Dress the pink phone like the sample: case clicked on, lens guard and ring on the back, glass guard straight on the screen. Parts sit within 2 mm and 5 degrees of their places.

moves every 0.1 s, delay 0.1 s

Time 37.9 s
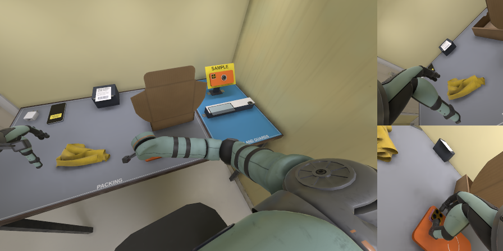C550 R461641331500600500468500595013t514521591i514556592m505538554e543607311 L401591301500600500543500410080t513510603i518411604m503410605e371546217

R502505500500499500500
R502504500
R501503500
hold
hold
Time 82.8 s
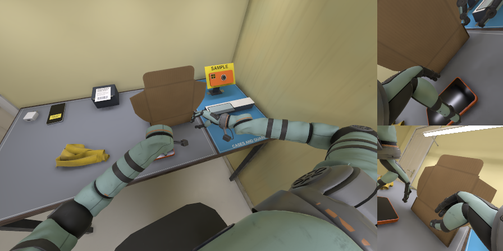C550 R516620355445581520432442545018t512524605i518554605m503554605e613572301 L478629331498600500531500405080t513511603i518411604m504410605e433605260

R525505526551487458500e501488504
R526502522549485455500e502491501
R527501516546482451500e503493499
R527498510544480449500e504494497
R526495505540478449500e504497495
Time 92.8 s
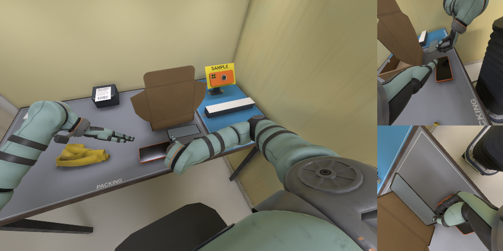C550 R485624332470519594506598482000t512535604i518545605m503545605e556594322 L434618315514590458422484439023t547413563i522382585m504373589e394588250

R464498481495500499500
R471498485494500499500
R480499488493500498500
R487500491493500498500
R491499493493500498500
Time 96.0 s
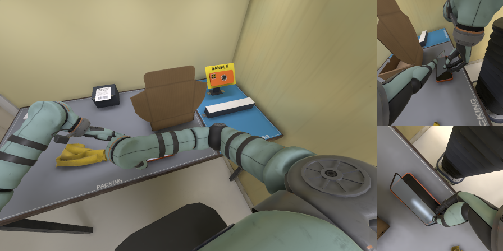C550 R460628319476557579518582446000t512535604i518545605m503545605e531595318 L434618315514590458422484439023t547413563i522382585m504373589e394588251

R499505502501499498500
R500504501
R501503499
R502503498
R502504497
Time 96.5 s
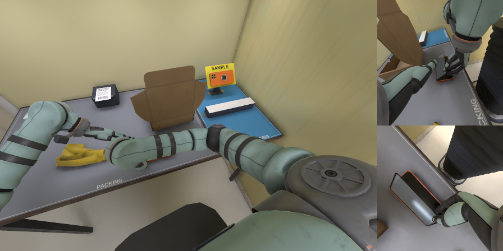C550 R459632320477557579520582447000t512535604i518545605m503545605e530596317 L435618315514590458422484439023t547413563i522382585m504373589e394588250

R502504497
R501504497 L502500499
R501504497 L505509499
R502503497 L508519499
R502502498 L509524498
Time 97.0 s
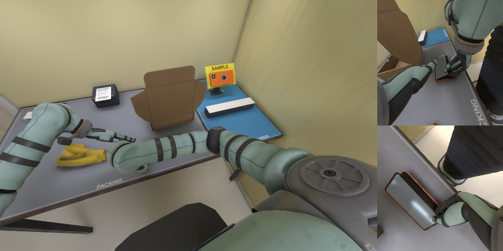C550 R460635318477557579520582447000t512535604i518545605m503545605e531598315 L436623315514590458422484439023t547413563i522382585m504373589e396591250

R502502498 L509524498
R501503498 L508522498
R501502498 L507518498
L505510498
R501500499 L502502499
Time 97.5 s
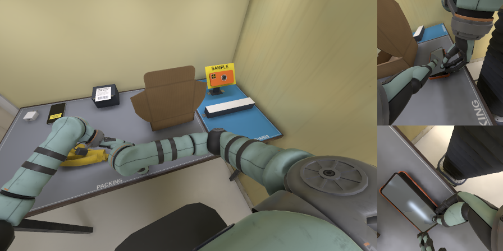C550 R460636318477557579520582447000t512535604i518545605m503545605e531598315 L440634314514590458422484439023t547413563i522382585m504373589e400597249

hold
hold
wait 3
L502498500
hold
hold
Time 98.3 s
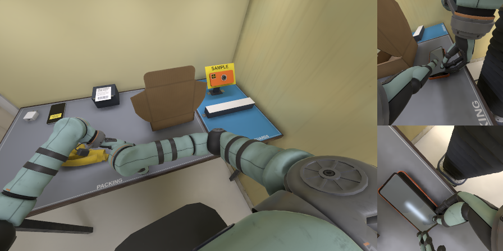C550 R460637318477557579520582447000t512535604i518545605m503545605e531599315 L440634314514590458422484439023t547413563i522382585m504373589e400597249

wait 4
L501502499
R501498499 L501505499
R502498498 L501506500
R502499498 L501505499
L501504499
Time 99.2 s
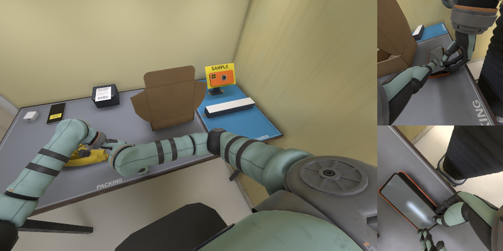C550 R460637317477557579520582447000t512535604i518545605m503545605e531599315 L440637314514590458422484439023t547413563i522382585m504373589e401598249

R501498499499500500500 L501503499
R500497500496500500500 L500502499
R500496502494500500500 L500501500m499498497
R501497502495500498500t501504499m501498499 L500501500m499498497
R500498501498500497500 L501501499m498498496
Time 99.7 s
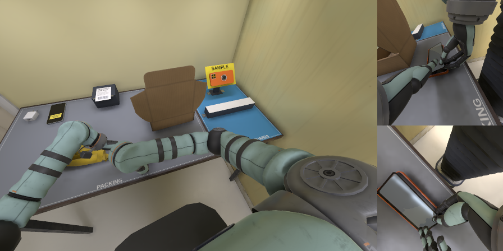C550 R460636318477562575521578441000t512535604i518545605m503545605e531598316 L440638315514590459422484439023t547413563i522382585m505373588e402598249

R499498500499500497500 L501501499m498498496
R499498500498500497500 L500501499
L501502500m498498496
L501503500m497498496
L501504499m496499496
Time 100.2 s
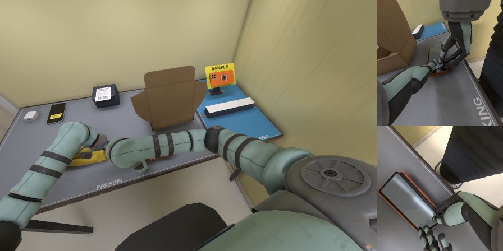C550 R459636318480565573524576439000t513535604i518545605m504545605e529596316 L440639315515590459422485439024t547413563i522382584m505371586e402599249

L502504499
L502502499499500501500m496500497
Li500498497m496504502
Li500498497m497503502
Li500498496m498503503
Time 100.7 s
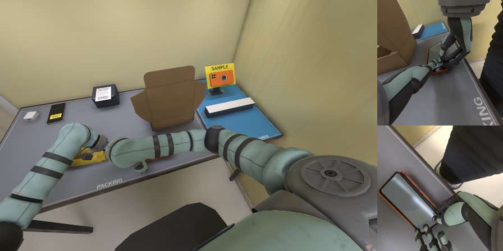C550 R459636318480565573524576439000t513535604i518545605m504545605e529596316 L440640315515590459422485439025t547413563i523381584m503369580e402600248

Li500498496m498502504
Li500498496
Li500498496m499503505
Li500498495m499504505
Lm499504506
Li500499497m500504506
Li500500501m500505506
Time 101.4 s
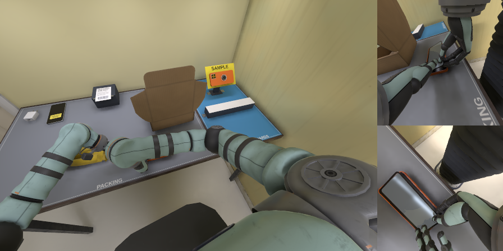C550 R459636318480565573524576439000t513535604i518545605m504545605e529596316 L440640315515590460423486438026t547413563i523379579m503369582e402600248

L501501499i500501503m500506507
hold
Li500501501m499507508
Lm499507508
Lm499507508
L501499498m499507508
L501498498m499505507
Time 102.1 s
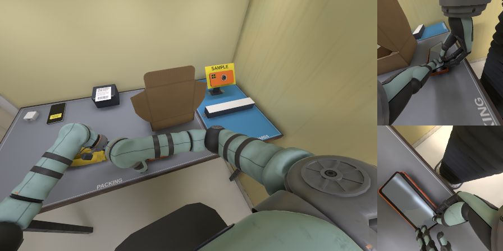C550 R459636318480565573524576439000t513535604i518545605m504545605e529596316 L440640315516590460423486438025t547413563i523380582m503370583e402600248

L501497499m500506507
L501497499m500506507
R502499500502500501500e502504497 L501497498m500506507
R502499499503500502500 L501497498m501505505
R502500498503500503500 L501496498m501506506
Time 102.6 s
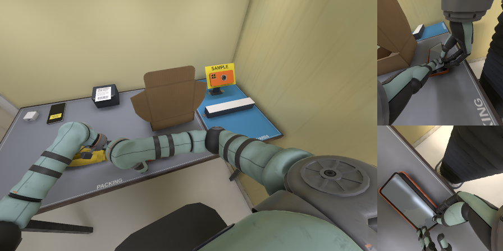C550 R460636318479564574524577441000t513535604i518545605m504545605e529597315 L440639315515590459423485438025t547413563i523380581m502371586e402599248

R502500499503500503500 L501496499m501508508
R501499499503500503500 L501496499m502502502
R501500499503500502500 L500496499m502500499
L500496498m502498497
R501499499 L501495499m501498496
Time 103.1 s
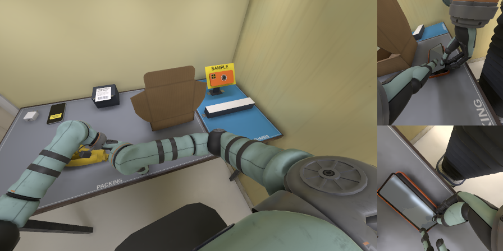C550 R460637318477558578520581445000t513535604i518545605m504545605e531599315 L440637314515590459423484439022t547413563i523380581m504377592e401598249

R501498499500500501500 Lm500497495
Lm500497494
Lm499495494
hold
hold
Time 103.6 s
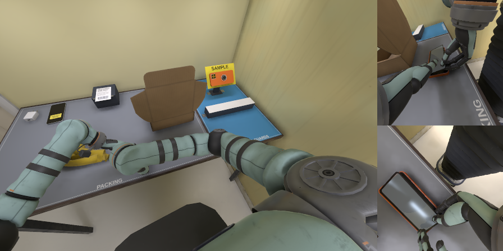C550 R460636317476558578519581445000t513535604i518545605m504545605e532599315 L440636315514590458422484439024t547413563i523380581m504372586e401598249

R501499500 Lm500499499
L501499499500501500500
R500498501
L501500499
L501500499500501500500
hold
